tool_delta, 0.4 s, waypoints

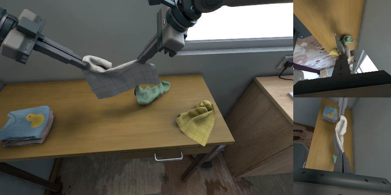R -15 273 407, -52 81 28, 2 -31 95, 2. L -205 268 376, 70 70 18, -2 -23 97, 2. Base. Head -5 49. Camera 1419, 0 75 66, 100 0 0

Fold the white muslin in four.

R509503485495484496499 L510500497500500493502 B500500500 E500500
